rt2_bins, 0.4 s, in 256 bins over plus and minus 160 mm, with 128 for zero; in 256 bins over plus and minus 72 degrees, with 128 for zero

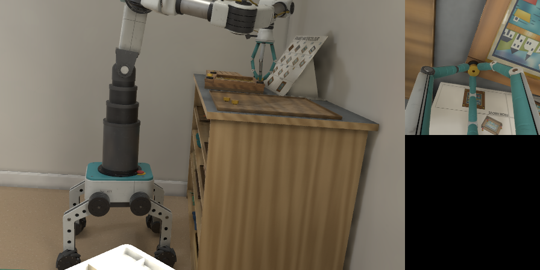R 578 -138 871, 0 0 -100, 47 88 0, 18, tips 0 -14 199, 14 9 199, -14 9 199. Base. Camera -66 -1784 1016, 23 94 -23, 97 -22 8

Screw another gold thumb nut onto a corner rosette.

0 128 129 127 128 128 196 220 127 122 128 140 132 131 118 132 130 128 128 128
